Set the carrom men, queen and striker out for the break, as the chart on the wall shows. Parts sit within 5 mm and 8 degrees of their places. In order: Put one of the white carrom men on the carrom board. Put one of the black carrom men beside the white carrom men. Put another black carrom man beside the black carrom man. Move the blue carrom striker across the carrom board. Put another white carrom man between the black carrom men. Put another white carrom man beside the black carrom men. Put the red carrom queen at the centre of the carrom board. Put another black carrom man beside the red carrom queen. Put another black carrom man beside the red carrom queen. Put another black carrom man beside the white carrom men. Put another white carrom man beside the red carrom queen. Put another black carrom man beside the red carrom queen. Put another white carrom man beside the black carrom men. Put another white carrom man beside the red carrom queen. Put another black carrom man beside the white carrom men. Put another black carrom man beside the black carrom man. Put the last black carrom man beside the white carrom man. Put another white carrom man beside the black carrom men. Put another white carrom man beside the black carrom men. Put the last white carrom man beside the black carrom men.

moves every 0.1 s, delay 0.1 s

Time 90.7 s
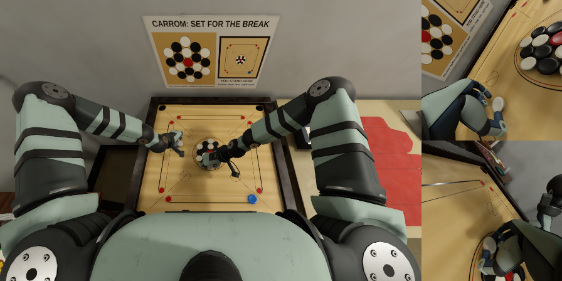C562 R499667307499600500400499499015t514520590i514558591m506538554r492536548e568564313 L462668337499600500475500403020t514483591i514438591m506463562r492466555e415561305 E500562

R501500499
hold
hold
R501504500 L500502499
R501508500500500499500 L500505500
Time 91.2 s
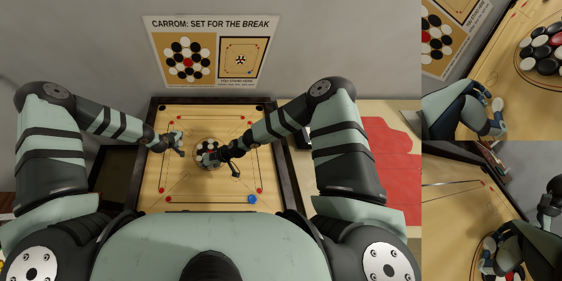C562 R499668307499600500400499500015t514520590i514558591m506538554r492536548e568565314 L462668337499600501475500403020t514483591i514438591m506463562r492466555e415562306 E500562

R501508500 L501508500
R500505500 L501509499
R500502499
Li500499501
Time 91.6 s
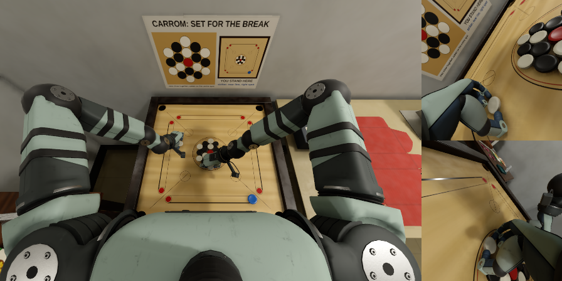C562 R499671308500600500400500500015t514520590i514558591m506538554r492536548e567566314 L462671338499600501475500403020t514483590i514439591m506463562r492466555e416564306 E500562

hold
L499501499t500501500
Rt501503500 Lt500499500i500501501
Rt500501500i500499500 L499502499t500495500i500504501
Rt500499500i500501500 L499503499500500499500
